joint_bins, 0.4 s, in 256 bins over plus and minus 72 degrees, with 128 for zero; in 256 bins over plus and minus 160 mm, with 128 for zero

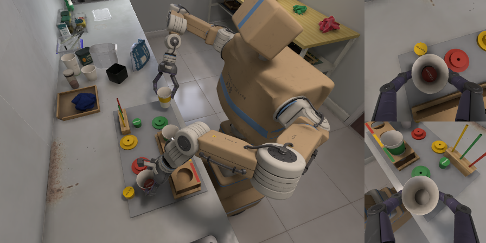R joints 108 59 -82 137 -68 2 -146, 380 -194 965, 38 45 -81, 76 -65 0, 61, tips 0 -48 146, 0 29 146. L joints 118 29 -113 94 -58 -2 -130, 552 202 930, 48 -14 -87, -27 -96 0, 60, tips 0 48 146, 0 -28 147. Torso joints 410. Base. Camera 531 510 1614, -21 -60 -77, -94 33 0

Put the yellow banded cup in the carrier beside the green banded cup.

144 104 132 112 124 142 137 93 128 128 128 128 128 128 129 127 125 128 130 129 129 91 128 128 128 128 128 128 128 128 128 128
